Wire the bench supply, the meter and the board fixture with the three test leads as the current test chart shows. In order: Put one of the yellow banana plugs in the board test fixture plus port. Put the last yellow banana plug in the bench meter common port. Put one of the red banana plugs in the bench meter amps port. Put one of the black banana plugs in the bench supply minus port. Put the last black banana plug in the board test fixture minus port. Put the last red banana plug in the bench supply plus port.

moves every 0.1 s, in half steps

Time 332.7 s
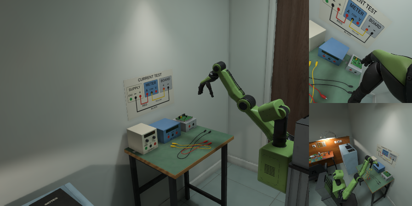C517 R582619650500600500440500580096t515488623i521606624m504606625r487607622e636626604

hold
Rm500498500
Ri498500500m500481499r500489501
Ri496500500m500456485r500458494
Ri495500500m502446462r502437467
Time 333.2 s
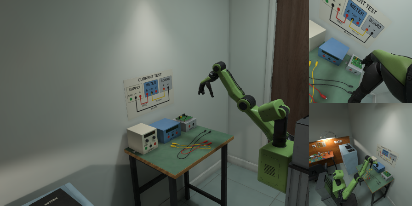C517 R582619650500600500440500580085t515488623i518605624m504571616r487575619e636626604

Rm502460457r503451448
Ri498500500m502484470r502480459
Rr501497480
Rm500499494r500499493
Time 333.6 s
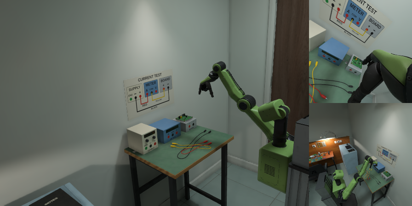C517 R582619650500600500440500580072t515488623i515605624m506544578r490540570e636626604

Rm500500496r500500495
R500496500m500500497
R500490500e500490500
R500478500e498482502
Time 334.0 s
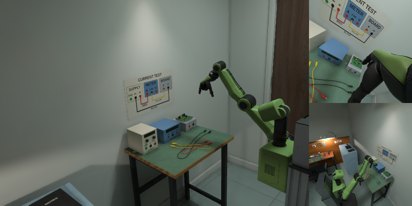C517 R582617650500600500440500580072t515488623i515606624m506544575r490540566e636625604

R498468500e496470504
R500458500e502454496
R500448500e509440487
R500442500e511434485
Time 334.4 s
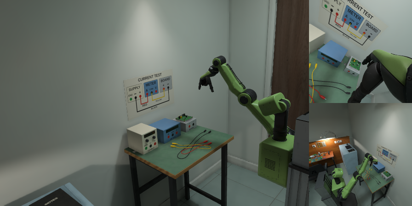C517 R582608650500600500440500580072t515488623i515606624m506544574r490540566e637616603

R500444500e507442491
R498448500e504448496
R498452502e500452498
R498448500e502450498
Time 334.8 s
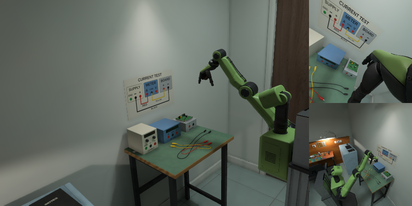C517 R582598650500600501440499580072t515488623i515606624m506544574r490540566e638604602

R498450500e502452498
R498450500e500452500
R498452502e500454500
R498452502e500456502
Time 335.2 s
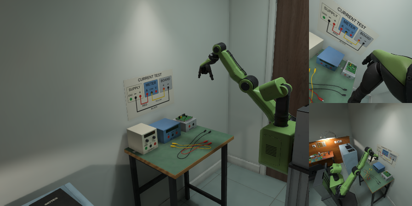C517 R582588650500600501440499580072t515488623i515606624m506544574r490540566e638594602

R498450500e500452500
R498448500e502450498
R500448500e502450498
R500450500e500452500
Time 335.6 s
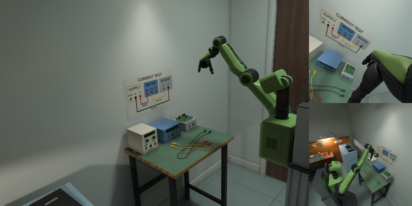C517 R582577650500600501440499580072t515488623i515606624m506544574r490540566e638584602

R498452502e500454500
R498452502e500454500
R498454500e498456502
R498458500e493466509
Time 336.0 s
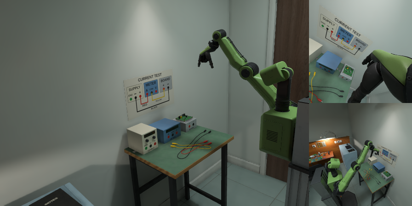C517 R582568650500600501440499580072t515488623i515606624m506544574r490540566e638575602

R498468500e489480515
R500480500e493488511
Re498496504
hold
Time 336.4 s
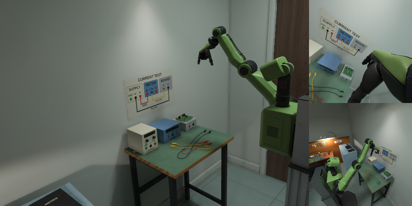C517 R582565650500600500440500580072t515488623i515606624m506544574r490540566e636571604

hold
hold
hold
R500496500
R500490500e500490500
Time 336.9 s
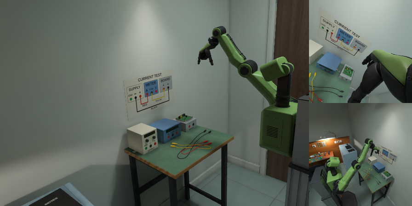C517 R582564650500600500440500580072t515488623i515606624m506544574r490540566e636571604

R500478500e498482502
R498468500e498470502
R500458500e502456496
R500450500e507442489
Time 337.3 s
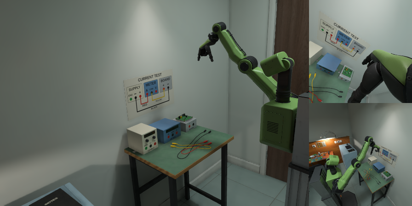C517 R582557650500600500440500580072t515488623i515606624m506544574r490540566e636565604

R500440500e513432483
R500442500e509438487
R500448500e502450498
R498452502e500454500
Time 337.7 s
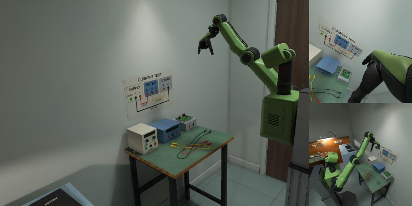C517 R583546650500600501440499580072t515488623i515606624m506544574r490540566e638553602

R496452502e500452500
R498450500e500452498
R498448498e502450498
R500448500e502450498
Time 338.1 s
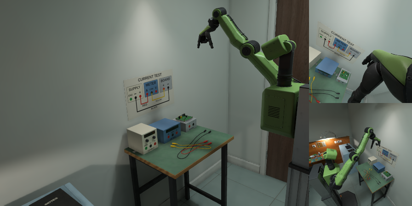C517 R582536650500600501440499580072t515488623i515606624m506544574r490540566e638543602

R498450500e500452500
R498454502e498456502
R498452502e500454500
R500450500e502452498
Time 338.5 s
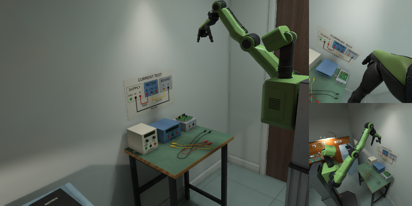C517 R582526650500600501440499580072t515488623i515606624m506544574r490540566e638533602

R500450500e500452500
R500450500e500454500
R498452500e500454500
R498452500e500454500
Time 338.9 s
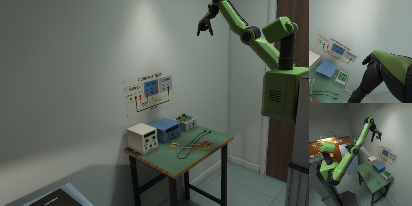C517 R582516650500600501440499580072t515488623i515606624m506544574r490540566e638523602

R498458500e495464508
R500466500e489478515
R500480502e493488511
R500492502e498494504
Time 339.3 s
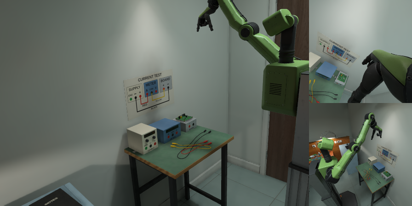C517 R582510650500600500440500580072t515488623i515606624m506544574r490540566e636517604

hold
hold
hold
B500500504
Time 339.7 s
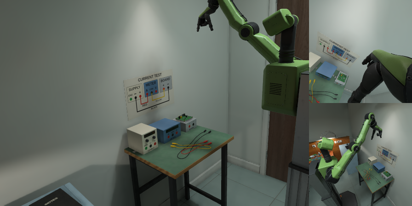C517 R582510650500600500440500580072t515488623i515606624m506544574r490540566e636517604

B500500512
B500500522
R496500498 B500500532
R496500496 B500500542
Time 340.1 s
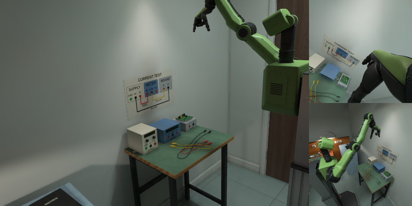C517 R574510644500600500434500575072t515488623i515606624m506544574r490540566e632517603

B499500550
B499500558
B499500565
R500498498 B500500571
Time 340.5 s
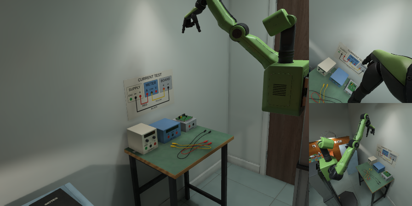C517 R555510627500600500422500563072t515488623i515606624m506544574r490540566e620517596

R498500498 B500500576
B499500580
R498500498 B499500583
B499500585
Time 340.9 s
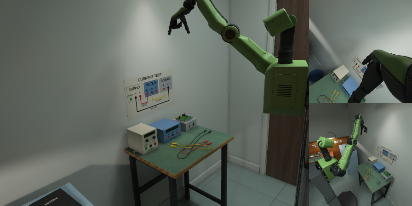C517 R533510599500600500410500544072t515488623i515606624m506544574r490540566e605517585

B500500586
B499500586
B499500585
B499500582
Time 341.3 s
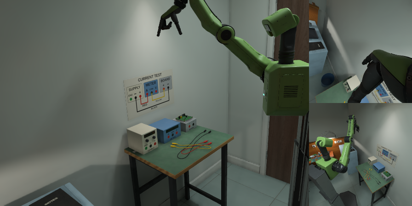C517 R519510565500600500402500521072t515488623i515606624m506544574r490540566e592517569

B500500578
B500500573
B499500567
B499500560
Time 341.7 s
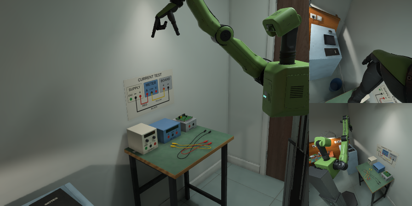C517 R514510535500600500400500500072t515488623i515606624m506544574r490540566e584517552

B499500553
B500500545
R500500502 B500500536
B500500526
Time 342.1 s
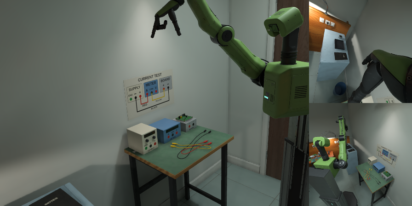C517 R513510517500600500401500488072t515488623i515606624m506544574r490540566e581517542

R500500504 B500500517
R500498506 B501500508
B509500511
R500500502 B524501525
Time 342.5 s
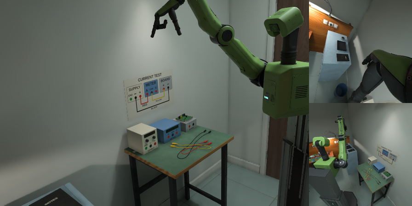C517 R513509512499600500401499484072t515488623i515606624m506544574r490540566e579517539

R494504494 B540502544
B550502554
R481510485 B553503556
B549502552
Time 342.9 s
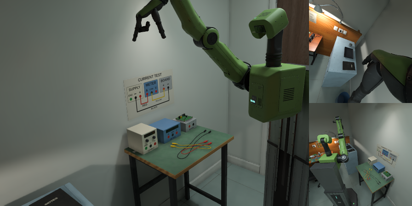C517 R494511483501600500405501469072t515488623i515606624m506544574r490540566e559517522

B537501540
B519500520
R515492511
R511492513
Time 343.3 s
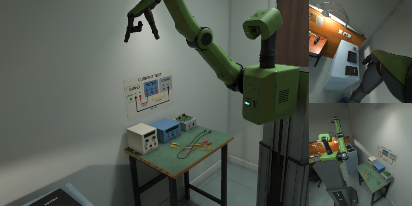C517 R491510473500600500407500464072t515488623i515606624m506544574r490540566e550517513

hold
hold
hold
hold
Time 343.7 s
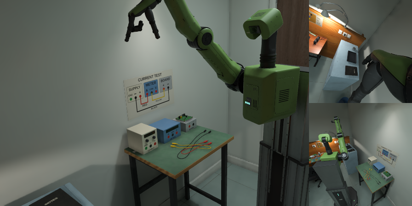C517 R490510474500600500407500464072t515488623i515606624m506544574r490540566e550517513

hold
hold
hold
hold
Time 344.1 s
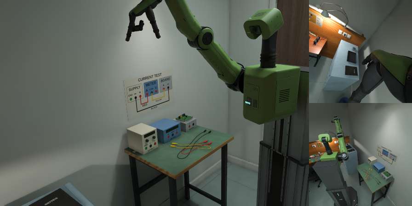C517 R491510474500600500407500464072t515488623i515606624m506544574r490540566e550517513

R478514506496502498500t500505501i500495501
R457526517492506499500t500512501i500489501
R434542531488510497500t500513501i500488501
R419554542486514499500t500511498i500486493
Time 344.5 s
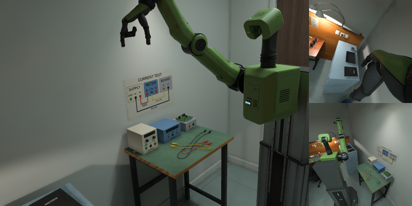C517 R481516478501600494405499469053t515500624i515593625m506544574r490540566e543523515

R414568551484518501500t500510492i500487486
R414578555482522503500t500513484i500488484
R420584560482524505500t500510485i501490490
R429588568483526507500t501511490i502489496
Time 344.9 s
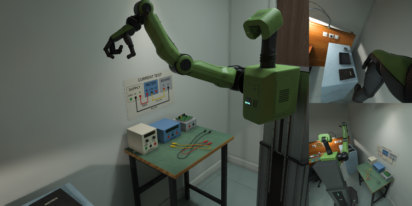C517 R464532489496598481401493485029t516515609i516575608m506544574r490540566e529544519

R442592575485528507500t501511496i501490499
R454596580485530509500t501510499i501492500
R468598583487532509500t501509500i500495500
R478600584489532509500t501506500i501496500
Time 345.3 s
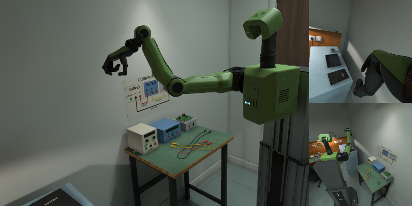C517 R455552505484595473401486508012t517528607i517566608m506544574r490540566e521570527

R491600585489534509500i500498500
R501600588490534507500t500498498i501493497m500500499r500500499
R513598587492534507500t500498500i500499500m501500500
R519598587492534505500t500501499i501497499m500500499
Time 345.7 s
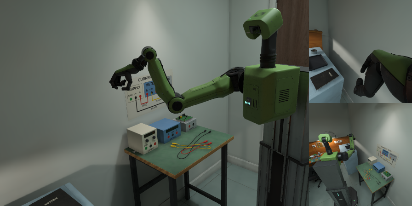C517 R455572523472592472407481532010t517528606i518562607m507543574r490540566e521596540

R527598584492534505500t500509497i501493497m500500497r500500497
R531598584494534502500t500501500i499500500m500500501r500500501
R536598581496534502500t500499502i499504502m500500502r500500501
R540596581496534500500t500497502
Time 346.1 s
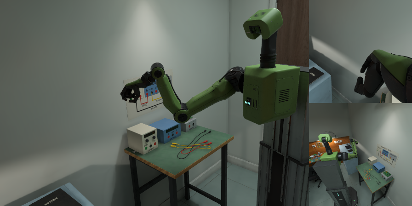C517 R462593540463590476419481555007t517531606i518562608m506543574r490540566e530616556

R544596579496534500500
R546594579496534498500
R548594577498534496500
R550592578498536496500
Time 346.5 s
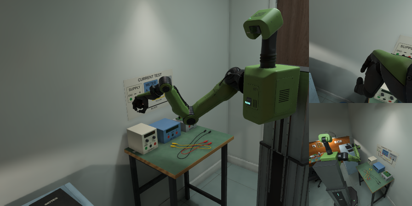C517 R471612556458589483434483574008t517531606i518563608m506543574r490540566e543628575

R552590578498536498500
R554590578500534498500
R556590576500534498500
R556588576500536498500
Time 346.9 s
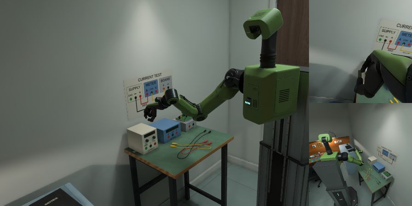C517 R482631572456589493455484588008t517531606i518563608m506543574r490540566e560631594

R556588576500536498500
R558586574500534498500
R560586574500534500500
R562588573500534500500
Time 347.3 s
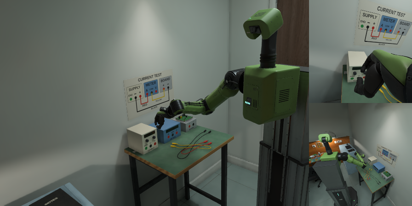C517 R495649588455589504477484596008t517531606i518563608m506543574r490540566e575628608

R562588573498534500500
R562588571498532502500
R564588571498532502500
R566586571498532502500
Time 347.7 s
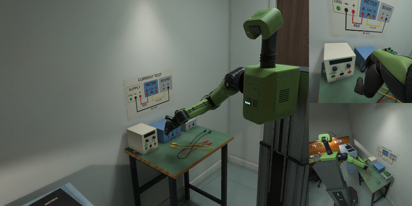C517 R508667604456589513500486599008t517531606i518563608m506543574r490540566e586623616

R564586571496530504500
R562586571496530504500
R559580568496528504500
R553574560496524504500
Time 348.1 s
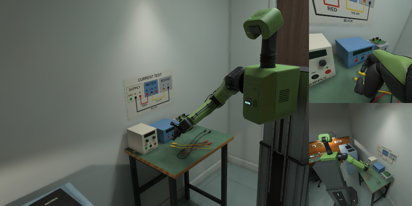C517 R520684618456588519520489597008t517531606i518563608m506543574r490540566e595621619

R544564549494520504500
R537554539494516504500
R528542530496512502500
R520532523496510502500
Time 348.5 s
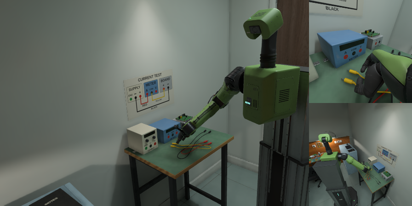C517 R527695627456587521531492595008t517531606i518563608m506543574r490540566e600622619

R511518511
hold
hold
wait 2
R482512501498498498500
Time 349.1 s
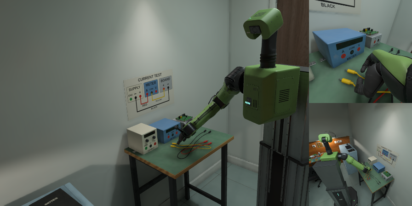C517 R528696627456587521533493594008t517531606i518563608m506543574r490540566e601623618

R466524503494498498500
R458536503492498499500
R462540503492498497500
R476536502494498496500
